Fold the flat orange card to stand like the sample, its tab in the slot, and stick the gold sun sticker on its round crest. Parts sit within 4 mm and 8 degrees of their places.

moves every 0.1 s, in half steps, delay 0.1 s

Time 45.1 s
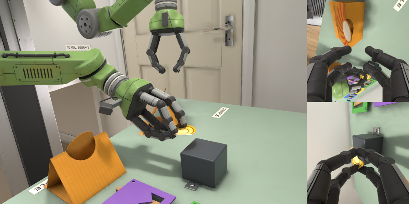C519 R507556368572547449462588527000t518493646i518504647m482505646r482495647e388508387 L508535419496597476599500485024t519520647i518480647m482481647r482519647e452502474

R495492507498498498500t500512494i500480489m500481490r500521488
R487484516497494495500t500509495i500484491m500486492r500517491
R473474534496488491500t500507497i500487493m500489494r500514493
R462468552495484485500t500506497i500489494m500490495r500511494
R450470572494480480500t500505498i500491496m500491496r500509495
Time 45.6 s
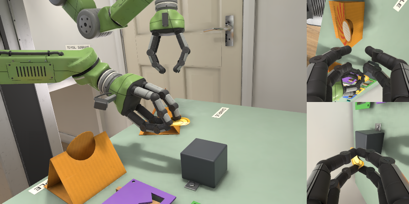C519 R503552373577543452464590523000t518492646i518504647m482506646r482495647e384507385 L509535419496597476599500485024t519520647i518480647m482481647r482519647e452502474

R445476585494478480500t500504498i500492496m500492497r500508496
R447482594492476478500i500493497m500493498r500508497
R453488599492476478500t500504499m500494498r500507497
R460496604492476478500t500503499i500494497
R467500608492476478500r500507497
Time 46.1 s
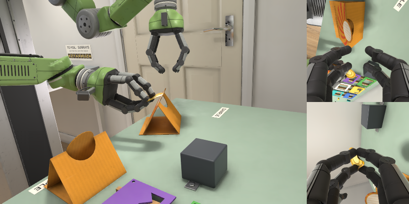C519 R491547396591525466478597511000t518492646i518504647m482507647r482494647e383504367 L508535419496597476599500485024t519520647i518480647m482481647r482519647e452502474

R480504604492476478500m500495497
R494506597494478480500r500506497
R506508585494484487500m500495498
R513508570496488489500
R513506549497492493500i500494498
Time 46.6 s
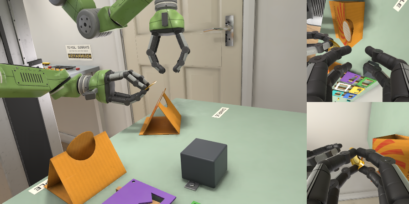C519 R490548420598508482492600502000t518492646i518505647m482507646r482494647e398509368 L509535419496597476599500485024t519520647i518480647m482481647r482519647e452502474

R508504530498494498500
hold
R500500502500498500500
hold
hold
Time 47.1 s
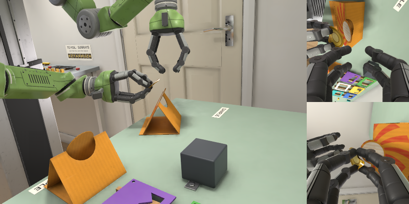C519 R492548426599505485495600501000t518492646i518505647m482507647r482494647e400511373 L509535419496597476599500485024t519520647i518480647m482481647r482519647e452502474

R500502502 L498504502501500504500
R502506500499500504500 L500510502502500513500
R502514498498502508500 L502520500502500523500
R505520497498502510500 L502528500504500531500
R507524497498502512500 L500532500506500534500
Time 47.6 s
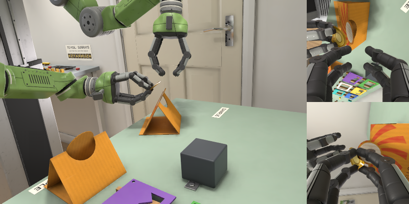C519 R492551426598509485491600500000t518492646i518505647m482507647r482494647e400511373 L508538419485596478598512485024t519520647i518480647m482481647r482519647e455501473

R509522498500502512500 L500532502504498533500
R508518500 L495530503503498527500
R508514500499500504500 L491526502502500519500
R506510499i500494497m500495498r500505498 L487526502502500513500
R504506499 L485526503500500508500
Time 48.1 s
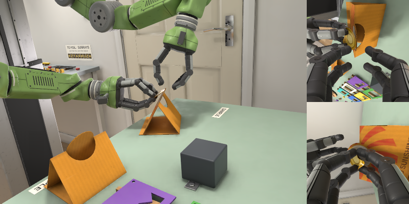C519 R495556425597515483484599500000t518492646i518505647m482507647r482494647e400512375 L507546419462591481592536486024t519520647i518480647m482481647r482519647e464498469

R502504500 L485524503501500506500
L487520502501500504500t500497500i500503500m500503500r500497500
L492514500499500504500t500495500i500505500m500505500r500495500
L496508501500500502500t500495500i500505500m500505500r500495500
L498502502t500495500i500505500m500505500r500495500
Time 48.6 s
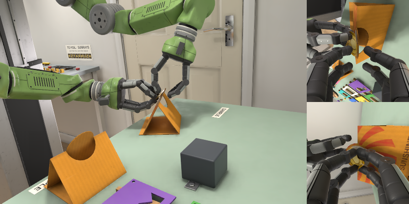C519 R496557425597516484484599499000t518492646i518504647m482507647r482494647e400512376 L504551420457589482590541486018t519517647i518483647m482483647r482517647e464500469

Lt500495500i500505500m500505500r500495500
Lt500495500i500505500m500505500r500495500
Lt500495500i500505500m500505500r500495500
Lt500495500i500505500m500505500r500495500
Lt500495500i500506500m500505500r500495500
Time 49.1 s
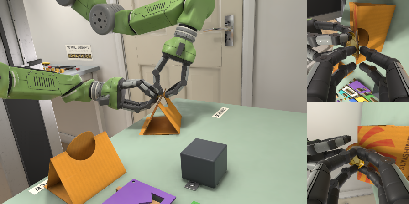C519 R496557425597516484484599499000t518492646i518505647m482507647r482494647e400512376 L504551420457589482590541486004t519509647i518490647m482490647r482510647e464500469

Lt500499500i500502499m500501499r500499499
Lt500496498i500508496m500507497r500493497
Lt500490494i500518490m500516491r500484491
Lt500484490i500526485m500524486r500476486
hold
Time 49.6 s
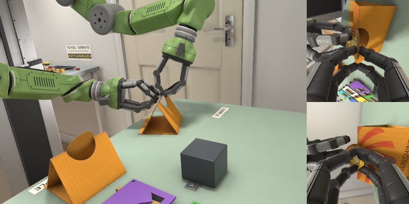C519 R496557425597516484484599499000t518492646i518505647m482507647r482494647e400512376 L504551420457589482590541486000t519506646i518493646m482494645r482506645e464500469

Lt500485492m500523487r500477487
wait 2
Rt500502499i500497498m500498499r500502499
Rt500501500i500499500m500499500r500501500
Rt500499500i500501500m500501500r500499500
Rt500498500i500502500m500502500r500498500
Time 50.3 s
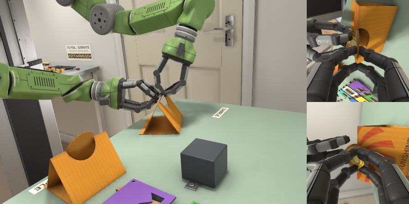C519 R496557425597516484484599499000t518491646i518505647m482507647r482493647e400512376 L504551420457589482590541486000t519505645i518493646m482495645r482505645e464500469

Rt500497500i500503500m500503500r500498500
Rt500497500i500503500m500503500r500497500
Rt500496500i500505500m500504500r500496500
Rt500499500
Ri500504499
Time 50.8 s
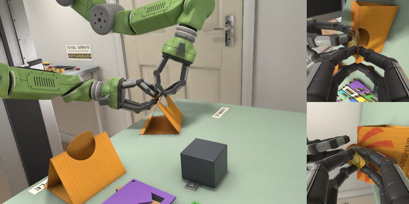C519 R496557425597516484484599499005t518487646i518508647m482511647r482490647e400512376 L504551420457589482590541486000t519505645i518493646m482495645r482505645e464500469

hold
R496500499t500501500
R492502500i500502500
R485506501
R479512502
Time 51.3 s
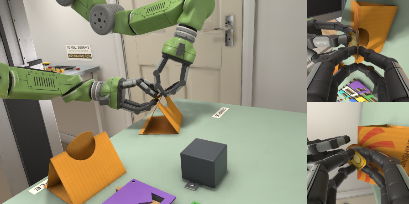C519 R496557425597515484484599499007t518488646i518511647m482513647r482488647e400512376 L504551420457589482590541486000t519505645i518493646m482495645r482505645e464500469

R475512501
R469508502 Lt500487493i500527484
R467494504i500503500r500499500
R461480503500500498500t500499500i500502500r500499499
R457466500501500496500t500495500i500505500m500505500r500495499 Li500525486
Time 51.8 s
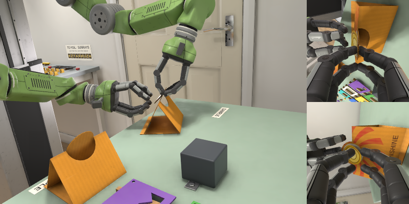C519 R490558426597516484484599499008t518488646i518512647m482513647r482488647e402512374 L505551420457589482590541486000t518505645i518493646m482495645r482505645e464500469

R454454495501500494500t501489500i500510500m500511500r500490500
R457452490503498493500t501485500i500515500m500515500r500485500
R465456491503498493500t500482500i500518500m500518500r500482500
R475468493501500494500t500482500i500519500m500519500r500481500
R486482497t500484500i500517500m500518500r500482500
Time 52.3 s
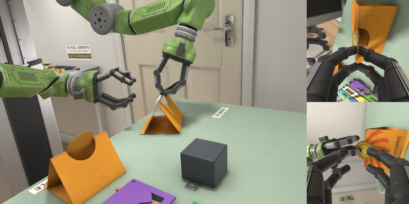C519 R479548424598512485488599501038t519472647i518527647m482526647r482474647e404509365 L504551420457589482590541486000t518505645i518493646m482495645r482505645e464500469

hold
R498498502500500498500
Rt500498500
hold
hold
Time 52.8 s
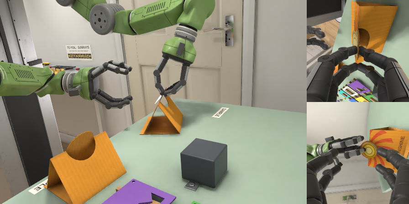C519 R477546424598510485490599502070t519457647i518543647m482544647r482456647e405508364 L504551420457589482590541486000t518505645i518493646m482495645r482505645e464500469

Lt500492496i500513494m500512494r500488494
Lt500499500i500501500m500501500r500499500
Lt500501500i500499500m500499500r500501500
Lt500501500i500498500m500499500r500501500
Lt500502499i500498499m500498499r500502499
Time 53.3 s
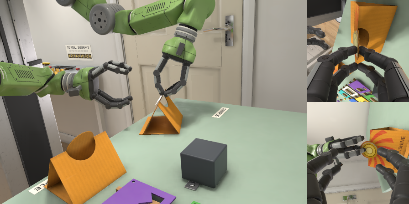C519 R477546424598510485490599502071t519456647i518544647m482544647r482456647e405508364 L504551420457589482590541486000t518507646i518492647m482493646r482507646e464500469

Lt500502499i500498499m500498499r500502499
Lt500506500i500495500m500495500r500505500
Lm500494501r500506501
Lt500504501
Lt500502501m500497501r500503501
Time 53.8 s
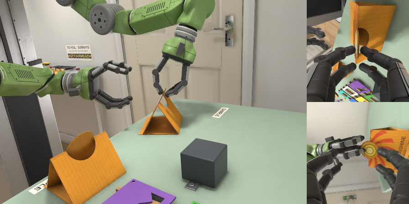C519 R477546424598510485490599502071t519456647i518544647m482544647r482456647e405508364 L504551420457589482590541486010t518512646i518487646m482489645r482511645e464500469

L498500502
L496502501
L494508501t500495500i500504500m500504500r500496500
L491512502
L489512502t500495500i500504500m500504500r500496500
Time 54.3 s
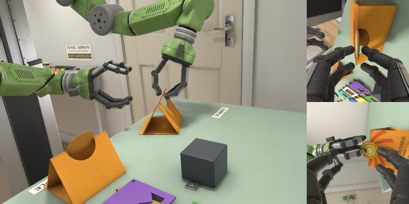C519 R477546424598510485490599502071t519456647i518544647m482544647r482456647e405508364 L504552420457589482590541486009t518512647i518487646m482488646r482513646e464500469

L491510502t500495500i500504500m500504500r500496500
Lt500495500i500504500m500504500r500496500
L498502502t500496500i500504500m500505500r500496500
Lt500499500i500501500m500502500r500498500
Lt500493496i500510495m500509496r500491496
Lt500487493i500520490m500518490r500482490
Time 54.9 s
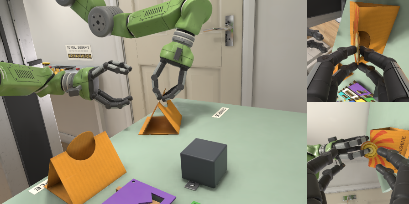C519 R477546424598510485490599502071t519456647i518544647m482544647r482456647e405508364 L503554420457589482590541486000t518505646i518492646m482494646r482506646e463501470

Lt500482490i500526485m500524485r500476485
Li500525486m500523486r500477486
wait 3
Lt500491496i500513494m500512494r500488494
Lt500501500i500501500m500501500r500499500
Li500499500m500499500r500501500
Lt500501500i500499500m500499500r500501500
Lt500501499i500498499m500498499r500502499
Lt500502499i500498499m500498499r500502499
Lt500508500i500493500m500494500r500506500
Lm500494501r500506501
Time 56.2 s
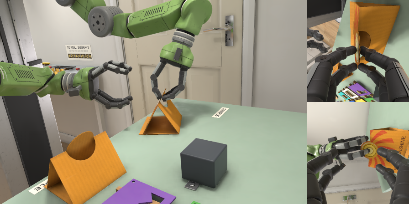C519 R477546424598510485490599502071t519456647i518544647m482544647r482456647e405508364 L503554420457589482590541486003t518508646i518489646m482492645r482509645e463501470

Li500497501
Lm500497501r500503501
hold
L498498500
L502490500
L508478500499500496500
L516466499500500492500t500506500i500494500m500494500r500506500
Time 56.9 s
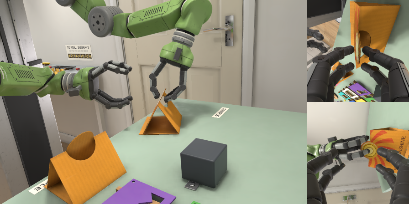C519 R477546424598510485490599502071t519456647i518544647m482544647r482456647e405508364 L503554420457589482590541486014t518515647i518485647m482486646r482514646e463501470

L521454498498500489500t500511500i500488500m500488500r500512500
L523444498497500483500t500516500i500483500m500483500r500517500
L519442498497500475500t500517500i500482500m500481500r500518500
L515442499496500469500t500515500i500484500m500484500r500516500
L513442498497500465500t500509500
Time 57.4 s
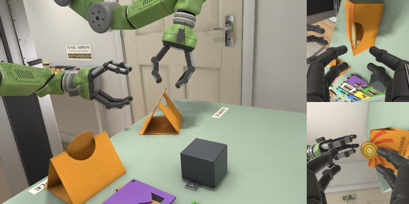C519 R477546424598510485490599502071t519456647i518544647m482544647r482456647e405508364 L508542419469593480595528486045t518531647i518470647m482470647r482530646e462498470

L512446500497500465500
L508456500495500471500
L506472501498500481500
L502486500500500490500
L500496500
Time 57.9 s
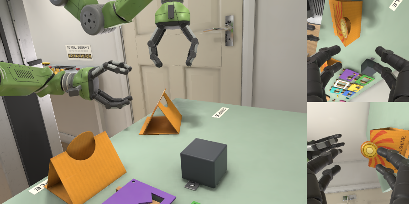C519 R477546424598510485490600502071t519456647i518544647m482544647r482456647e404508364 L512530418495597476599502485064t518540647i518460647m482460646r482540646e456499472

hold
hold
hold
R500498490501502504500
R503494476502506511500t500503500i500497500m500498500r500503500
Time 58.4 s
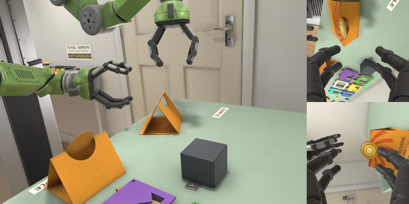C519 R477546424598510485490599502071t519456647i518544647m482544647r482456647e405508364 L512530418496597477599500485064t518540647i518460647m482460646r482540646e456499472

R507492454504510519500t500509500i500492500m500492500r500508500
R510488437505514525500t500512500i500488500m500488500r500512500
R510486425508518532500t500512500i500488500m500488500r500512500
R511486421508520534500t500512500i500488500m500488500r500512500
R513486423508518534500t500511500i500488500m500487500r500512500
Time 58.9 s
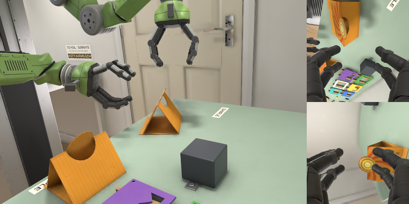C519 R479544411593529477472596508050t519468647i518533647m482534647r482466647e397503356 L512530418496597476599500485064t518540647i518460647m482460646r482540646e456499472

R512488425508518534500t500503499i500495499m500495499r500504499
R511490433512516533500t500504499i500493498m500493498r500506498
R511492441514514533500t500502500i500497500m500496500r500504500
R512492447516512534500i500496499m500495499r500504499
R511494451516512534500t500502500i500497500r500504500
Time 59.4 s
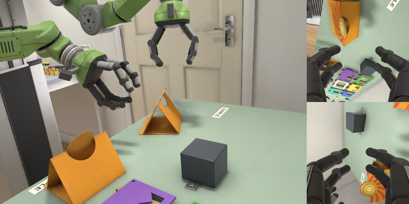C519 R482543392575558469447582523028t519478646i518522646m482522646r482477646e375498363 L512530418496597477599500485064t518540647i518460647m482460646r482540646e456499472

R513494452518510534500t499500500i500500501m500500501r500500501
R515496452518510536500t500503499i500496499m500497499r500504499
R514496450518510536500t500499501i500501501m500502501r500499501
R513496452516510536500t500500501m500501500
R513496452516510534500i500502501m500502501
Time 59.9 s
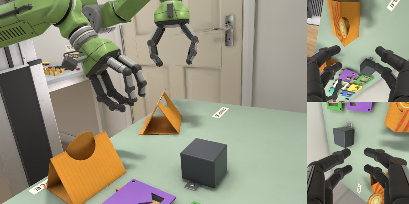C519 R485542379551582474428557540023t518480646i518519646m482519646r482481646e377499387 L512530418496597477599500485064t518540647i518460647m482460646r482540646e456499472

R513496452516510536500
R507498452518510536500
R502498456518508534500
R493498460520506534500
R486498465520506534500e576490484 Le500498500
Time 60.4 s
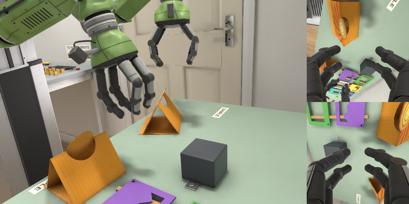C519 R487542367522597486420526553025t518479647i518521647m482521647r482479647e399499393 L512530418496597477599500485064t518540647i518460647m482460646r482540646e456499472

R482498466522506533500
R482500468522506533500
R479500470522506533500
R475502473520506532500
R464504477520504532500e542448473 Le500502500
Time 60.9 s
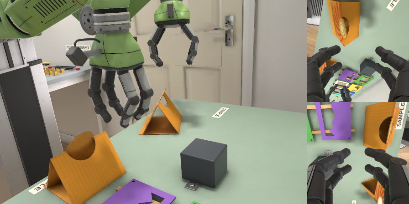C519 R482542359493600506420491559025t518479647i518521647m482521647r482479647e417494387 L512530418496597476599500485064t518540647i518460647m482460646r482540646e455499472

R454506485521504530500e531448475 Le502504500
R451506491519504526500
R454508495516504521500
R468506498510502514500
R484502501504500509500
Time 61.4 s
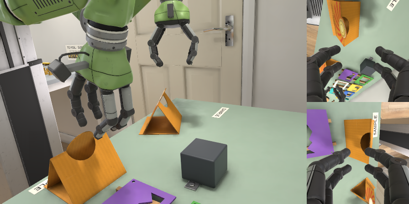C519 R471544355471592524428462558025t518479647i518521647m482521647r482479647e424482381 L512530418496597476599500485064t518540647i518460647m482460646r482540646e455500472

R494500501
hold
hold
hold
R493502505502500500500
R486506508504500503500
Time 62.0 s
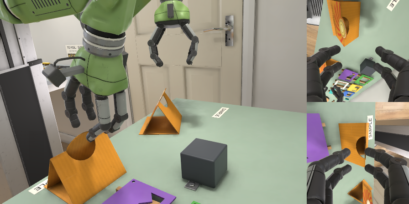C519 R469544355467591526430458557025t518479647i518521647m482521647r482479647e425481380 L512530418496597477599500485064t518540647i518460647m482460646r482540646e456500472

R479514512505500505500
R473518515505500507500
R472524517505500507500
R475524515503500505500
R479524516504500503500
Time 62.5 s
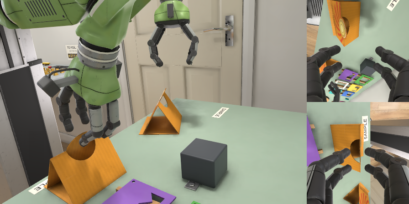C519 R464548358463588530432452555025t518479647i518521647m482521647r482479647e423482381 L512530418496597477599500485064t518540647i518460647m482460646r482540646e456500472

R483522513t500504500i500497500m500497500r500503500
R488516510t500506500i500495500m500495500r500505500
R493510507t500506500i500495500m500495500r500505500
R495504505500500502500t500506500i500495500m500495500r500506500
Rt500506500i500495500m500495500r500506500
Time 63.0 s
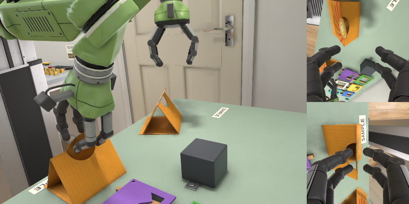C519 R460553361462587531432451554016t518484647i518517647m482517647r482483647e420486383 L512530418496597477599500485064t518540647i518460647m482460646r482540646e456500472

Rt500506500i500495500m500495500r500506500
Rt500506500i500494500m500495500r500506500
Rt500506500i500494500m500495500r500506500
Ri500494500m500495500r500506500
Ri500494500m500495500r500505500
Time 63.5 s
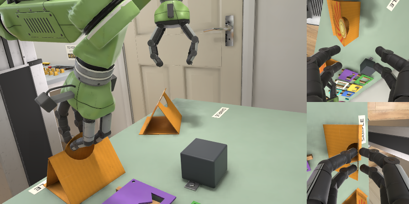C519 R460553361461587531433450554000t518493647i518510647m482511647r482491647e421485383 L512530418496597477599500485064t518540647i518460647m482460646r482540646e456500472

Rt500503499i500497499m500499499r500502499
Rt500506497i500492496m500494497r500506497
Rt500510495i500488493m500490495r500511494
Rt500511494i500485492m500487494r500514493
R500496502r500513494
R501492504r500512494
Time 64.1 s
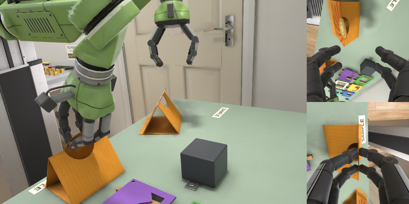C519 R460553361461587531433450554000t518495647i518508647m482508646r482495646e421485383 L512530418496597477599500485064t518540647i518460647m482460646r482540646e456500472

R503488507
R505486507
R506484509
R505486507
R503492505
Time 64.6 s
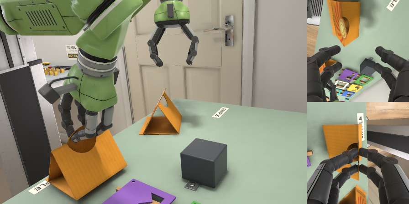C519 R462550362461587531433450554000t518495647i518508647m482508646r482495646e421484383 L512530418496597477599500485064t518540647i518460647m482460646r482540646e456500472

hold
hold
R498498502
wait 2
R504498509
R515496519
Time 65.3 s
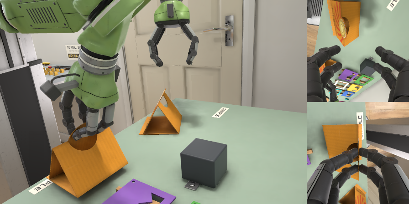C519 R462549363461587531433450554000t518495647i518508647m482508646r482495646e421483383 L512530418496597477599500485064t518540647i518460647m482460646r482540646e456500472

R530494536
R543492551
R550492558
R554492559
R560494548e541500498
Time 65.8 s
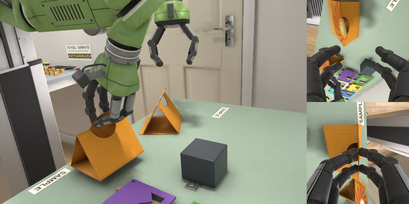C519 R472548373461587531433450554000t518495647i518508647m482508646r482495646e425484383 L512530418496597477599500485064t518540647i518460647m482460646r482540646e456500472

R565496533e554494494
R569500513e561490489
R567502501e566488486
R563506490e562486483
R556508484e558484483
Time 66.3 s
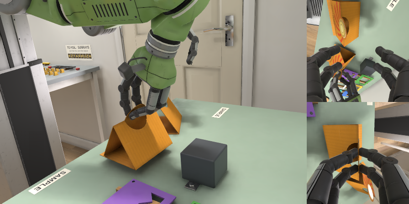C519 R489548378460586531433449554000t518495647i518508647m482508646r482495646e440482381 L512530418497597476599500485064t518540647i518460647m482460646r482540646e456500472

R548510485
R541510488
R528512491
R515512495t500507497i500489495m500490496r500509496
R502510498t500502499i500496499m500497499r500503499
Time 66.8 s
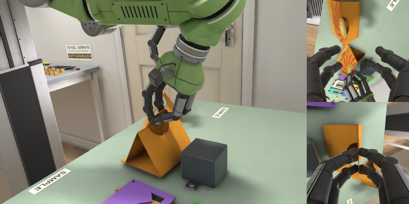C519 R500552375460586532433449554000t518495647i518508647m482508646r482495646e452480377 L512530418496597477599500485064t518540647i518460647m482460646r482540646e456500472

R498506500t500499500i500501500m500501500r500499500
Rt500499500i500501500m500501500r500499500
R498502502t500499500i500502500m500502500r500498500
R498500502t500498500i500502500m500502500r500498500
Rt500493500i500505500m500506500r500495500
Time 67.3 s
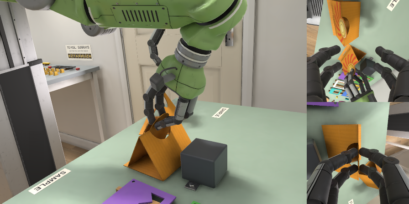C519 R501553374461587531433450554001t518493647i518510647m482510647r482492647e453481377 L512530418496597476599500485064t518540647i518460647m482460646r482540646e456500472

Rt500488500i500510500m500511500r500489500
Rt500488500i500510500m500511500r500488500
Rm500507500
hold
hold
